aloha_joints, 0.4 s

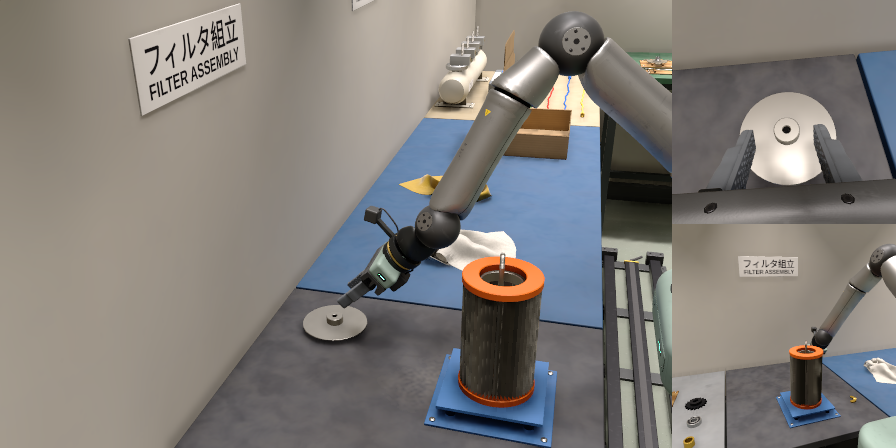R joints 6 43 23 111 -136 27 -45, 673 100 882, 72 0 -69, 0 -100 0, 52. Torso joints 521. Camera 309 1178 1545, 31 -86 -42, -95 -32 -4
[0.109, 0.757, 0.400, 1.930, -2.371, 0.473, -0.788, 0.47, 0.521]

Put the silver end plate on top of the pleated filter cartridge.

[0.110, 0.847, 0.397, 1.860, -2.411, 0.486, -0.782, 0.47, 0.521]
